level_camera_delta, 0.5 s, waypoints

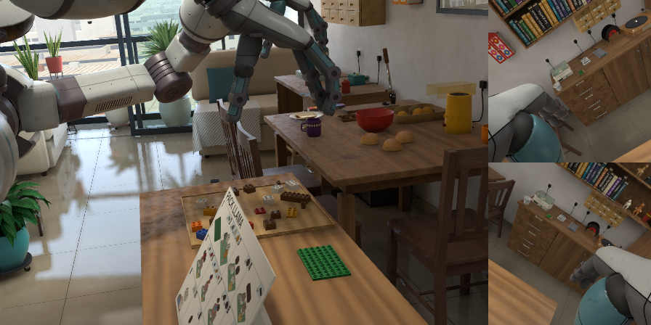R 41 175 823, 0 100 0, 98 0 21, 119, tips 21 -14 152, 30 130 154, 6 130 155. L 107 146 1335, 0 100 0, -98 0 -20, 119, tips 22 14 152, 30 -130 154, 6 -130 154. Base. Camera 684, -2 30 95, 100 7 0

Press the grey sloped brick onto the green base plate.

R497497503500500499500 L497499503500500500500 B499501501
